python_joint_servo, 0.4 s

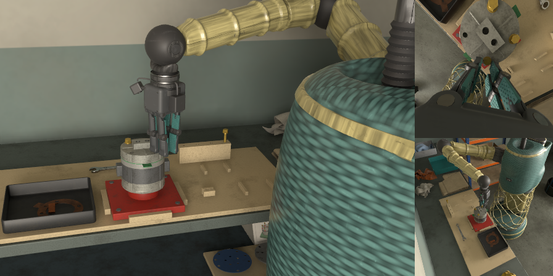R joints 113 35 78 121 107 81 78, 578 -18 178, 1 1 -100, 9 -100 -1, 19. Torso joints 552. Base. Camera -247 658 642, 66 -65 -38, -69 -72 3
arm.servo_j([1.972, 0.608, 1.361, 2.116, 1.860, 1.417, 1.359])
arm.gripper.move(0.019)
torso.move(0.552)
base.move(0.000, 0.000, 0.000)

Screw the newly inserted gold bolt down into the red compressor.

arm.servo_j([1.910, 0.643, 1.424, 2.108, 1.831, 1.480, 0.544])
